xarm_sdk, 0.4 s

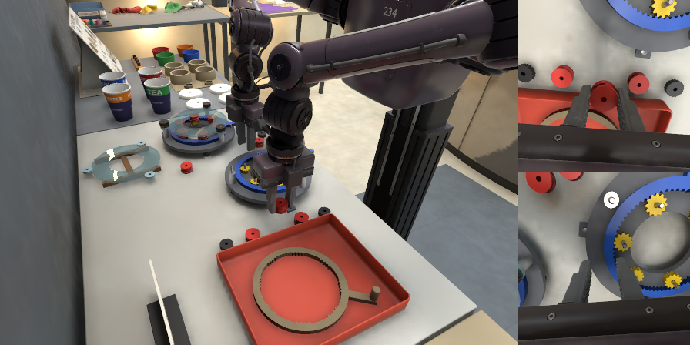R 425 -84 81, 0 0 -100, -23 97 0, 30. L 455 161 75, 1 -1 -100, -100 -1 -1, 31. Base. Camera 714 591 519, -35 -73 -59, -90 43 1
right.set_servo_cartesian([425.1, -84.5, 80.8, -179.9, 0.1, -166.5])
right.set_gripper_position(233)
left.set_servo_cartesian([455.0, 160.9, 74.6, -179.7, -0.4, -89.6])
left.set_gripper_position(237)
base.move(0.0, 0.0, 0.0)

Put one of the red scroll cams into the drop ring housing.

right.set_servo_cartesian([389.8, -126.4, 79.9, -179.9, 0.1, -209.0])
right.set_gripper_position(356)
left.set_servo_cartesian([421.8, 99.1, 105.6, -179.9, -0.1, -89.6])
left.set_gripper_position(125)
base.move(-0.1, -0.1, 0.0)
